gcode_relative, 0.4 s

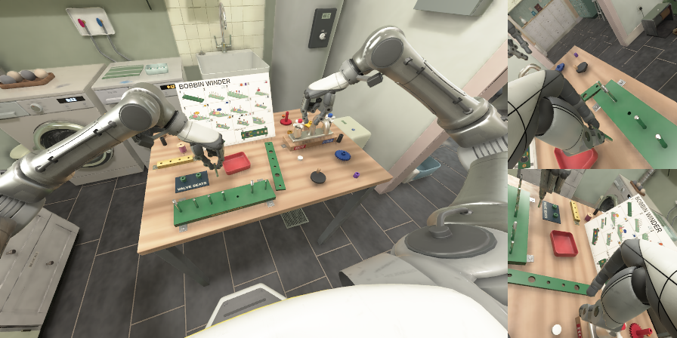R 544 -357 205, 0 0 -100, 57 82 0, 5, tips 16 36 134, 17 66 136, 7 47 80, -11 43 71. L 509 -17 131, -1 -5 -100, 23 97 -5, 0, tips 17 -42 134, 17 -61 135, 7 -49 68, -11 -46 60. Base. Head -18 48. Camera 131 -26 513, 64 -20 -74, -30 -95 0

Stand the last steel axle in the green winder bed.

T1 G91 G1 X-0.1 Y-0.3 Z-0.1
T2 G91 G1 X-48.2 Y-43.6 Z-25.5 A-0.4 B-0.1 C-7.1 S0.0
